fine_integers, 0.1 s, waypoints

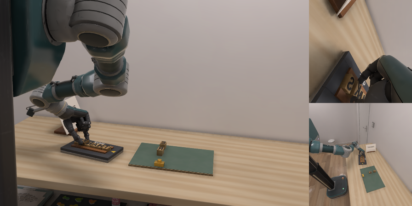R 559 55 892, -13 -52 -84, 98 -21 -2, 16, tips 15 25 124, 16 67 125, 7 45 63, -10 42 56, -22 42 51. Base. Camera -622 -398 1363, 95 16 -25, 18 -98 5
55949,5542,89167,21165,17223,-6357,1578,1499,2529,12410,1560,6747,12503,651,4469,6316,-986,4219,5606,-2188,4181,5071,0,0,0

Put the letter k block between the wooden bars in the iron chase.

55893,5620,88806,21130,17096,-6092,139,1651,3606,12198,1678,5854,12273,652,4470,6308,-990,4278,5596,-2153,4183,5065,13,25,0
